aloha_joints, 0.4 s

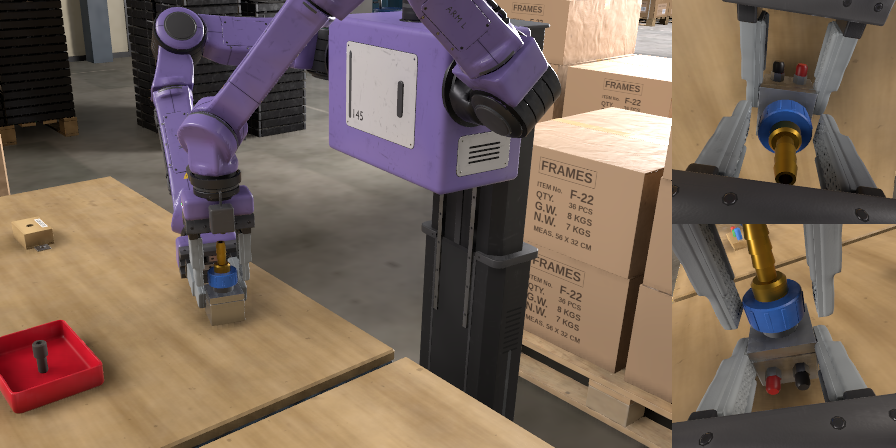R joints 102 20 34 105 103 -44 10, 450 60 31, 19 95 -26, 98 -20 0, 50. L joints 139 -1 28 106 -16 -46 132, 454 76 71, 0 0 -100, -97 25 0, 55. Torso joints 757. Base. Camera 823 985 520, -49 -79 -36, -85 53 0
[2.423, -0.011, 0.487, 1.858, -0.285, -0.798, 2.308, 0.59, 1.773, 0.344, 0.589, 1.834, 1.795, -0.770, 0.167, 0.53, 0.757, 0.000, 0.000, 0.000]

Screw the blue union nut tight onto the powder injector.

[2.427, -0.020, 0.482, 1.861, -0.276, -0.791, 2.336, 0.59, 1.773, 0.347, 0.589, 1.837, 1.795, -0.774, 0.166, 0.42, 0.757, 0.000, 0.000, 0.000]
